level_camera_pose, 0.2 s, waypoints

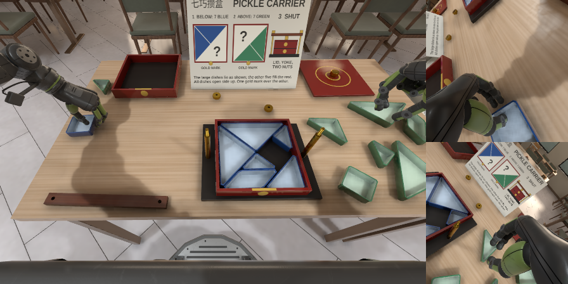R 368 278 276, 0 100 -1, -38 1 92, 18, tips 14 30 124, 23 63 126, 6 64 125, -10 40 66, -21 39 59. L -401 470 409, -19 98 -2, -98 -19 -10, 18, tips 15 -30 124, 24 -63 125, 6 -63 125, -10 -40 66, -21 -39 60. Base. Head 0 55. Camera 499, 0 82 57, 100 0 0
R592569319500600499462501592018t500500500i500500500m500500500r500500500l500500500 L400617352481598498402481490018t500500500i500500500m500500500r500500500l500500500 B500500500 E500500

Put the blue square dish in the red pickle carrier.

Rl500500499 L400617352481598498402481490012t500495500i500504500m500505500r500501499
